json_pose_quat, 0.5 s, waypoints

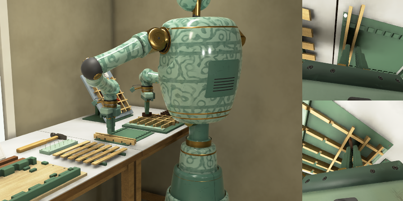R 451 25 57, 0 0 -100, 96 -30 0, 5. L 236 362 47, 0 0 -100, 47 -88 0, 16. Base. Camera -1448 1177 569, 83 -52 -20, -53 -85 0
{"right": {"position": [0.451, 0.025, 0.057], "rotation": [0.001, -0.805, -0.594, 0.000], "gripper": 0.005}, "left": {"position": [0.236, 0.362, 0.047], "rotation": [0.000, 0.971, 0.241, -0.001], "gripper": 0.016}, "base": [0.000, 0.000, 0.000]}

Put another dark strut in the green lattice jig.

{"right": {"position": [0.451, 0.024, 0.038], "gripper": 0.000}}
